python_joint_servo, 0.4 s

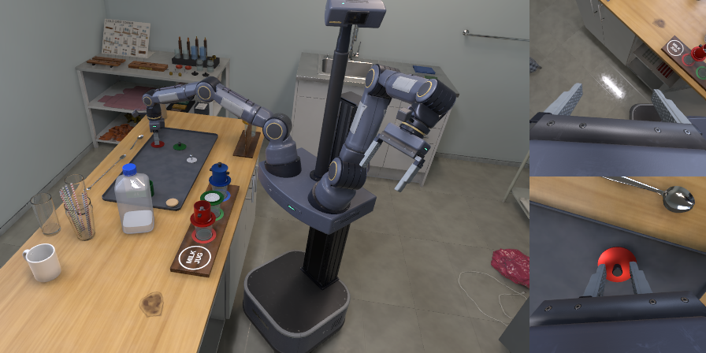R joints 51 55 -12 38 -1 71 -32, 396 -718 35, 0 0 -100, -42 -91 0, 36. L joints 58 -22 3 81 19 88 -61, 274 457 470, 56 -4 -83, -8 -100 0, 110. Torso joints 577. Base. Camera 1010 888 992, -52 -63 -57, -80 60 6
right.servo_j([0.892, 0.953, -0.216, 0.657, -0.014, 1.246, -0.557])
right.gripper.move(0.036)
left.servo_j([1.010, -0.386, 0.051, 1.417, 0.340, 1.529, -1.058])
left.gripper.move(0.110)
torso.move(0.577)
base.move(0.000, 0.000, 0.000)

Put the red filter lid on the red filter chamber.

right.servo_j([0.891, 0.951, -0.216, 0.659, -0.014, 1.247, -0.558])
right.gripper.move(0.011)
